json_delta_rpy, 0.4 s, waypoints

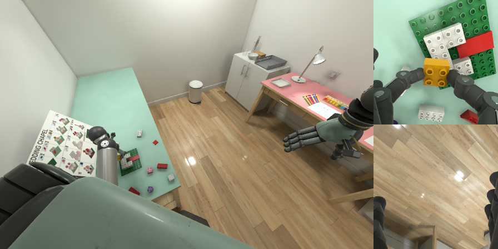R 491 -317 399, 0 0 -100, 0 100 0, 126, tips 0 -75 145, 23 74 147, 0 74 147, -23 74 147. L 315 548 89, 0 1 -100, 37 -93 -1, 25, tips 0 22 144, 23 -77 145, 0 -20 146, -23 -79 145. Base. Head 20 49. Camera 127 27 799, 62 22 -75, 34 -94 0

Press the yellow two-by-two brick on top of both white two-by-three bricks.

{"right": {"rotation": {"roll": 0.0, "pitch": -0.1, "yaw": 0.0}}, "left": {"position": {"x": 0.7, "y": -7.4, "z": -16.1}, "rotation": {"roll": 0.1, "pitch": -0.4, "yaw": 16.6}, "grip": 0.08, "thumb": {"thumb_x": 0.0, "thumb_y": -23.5, "thumb_z": -10.4}, "index": {"index_x": 0.0, "index_y": 0.1, "index_z": 0.1}, "middle": {"middle_x": 0.0, "middle_y": 35.7, "middle_z": -18.8}, "ring": {"ring_x": 0.0, "ring_y": 0.1, "ring_z": 0.1}}, "base": {"forward": -0.2, "left": 0.0, "turn_left": 0.0}}
